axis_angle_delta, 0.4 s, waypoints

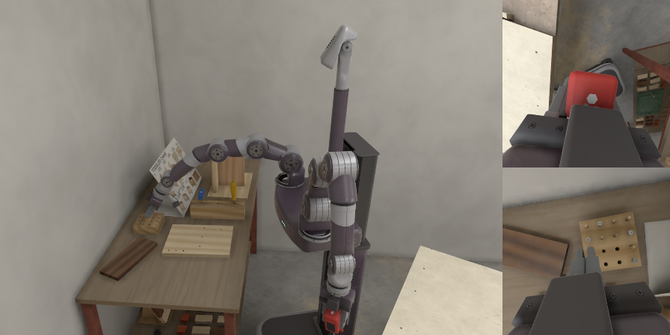R 701 -324 870, 50 -11 -86, -21 -98 0, 6. L 88 470 929, 0 1 -100, 77 -64 0, 46. Base. Camera 494 1296 1908, -15 -88 -45, -98 17 0

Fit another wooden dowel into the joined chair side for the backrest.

right position: -5.8 4.0 11.4; rotation: 0.07 0.23 0.97 3.4; gripper: 0.0
left position: 0.0 0.0 0.1; rotation: -0.09 -0.99 -0.08 0.1; gripper: 3.6
base: 0.0 0.0 0.0
